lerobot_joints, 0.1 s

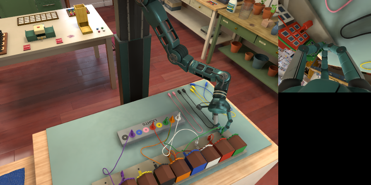R joints -27 34 57 -60 -74 -69, 657 149 904, 53 -4 -85, -35 90 -26, 3, tips 0 -13 152, 2 1 150, -12 7 152. Torso joints 739. Base. Camera 1028 -444 1708, -66 28 -70, 39 92 0
{"j1.pos": -27.3, "j2.pos": 34.3, "j3.pos": 56.7, "j4.pos": -59.6, "j5.pos": -74.2, "j6.pos": -68.8, "grip.pos": 2, "thumb_x.pos": 0.0, "thumb_y.pos": -12.6, "thumb_z.pos": 152.5, "index_x.pos": 2.3, "index_y.pos": 1.3, "index_z.pos": 149.9, "middle_x.pos": -11.9, "middle_y.pos": 6.9, "middle_z.pos": 152.5, "t1.pos": 738.9, "forward.pos": 0.0, "left.pos": 0.0, "turn_left.pos": 0.0}

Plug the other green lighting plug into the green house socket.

{"j1.pos": -27.4, "j2.pos": 34.7, "j3.pos": 55.0, "j4.pos": -59.9, "j5.pos": -73.6, "j6.pos": -67.5, "grip.pos": 0, "thumb_x.pos": -1.0, "thumb_y.pos": 0.4, "thumb_z.pos": 145.5, "index_x.pos": 2.7, "index_y.pos": 1.0, "index_z.pos": 150.3, "middle_x.pos": 2.1, "middle_y.pos": -7.1, "middle_z.pos": 142.5, "t1.pos": 738.8, "forward.pos": 0.0, "left.pos": 0.0, "turn_left.pos": 0.0}
